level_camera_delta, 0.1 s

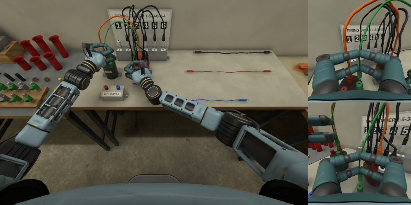R -106 447 516, -50 0 87, 87 0 50, 0, tips 19 -5 109, 19 7 110, -19 6 110, -19 -5 110. L -218 385 561, 35 0 94, 94 0 -35, 0, tips 19 6 109, 19 -7 110, -19 -8 109, -19 8 109. Base. Head 0 57. Camera 571, 0 84 54, 100 0 0

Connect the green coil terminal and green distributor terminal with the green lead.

R500504499t500504497i500493495m500494495r500506495 L499502498t500497498i500505497m500504497r500496497 B500500500 E499500
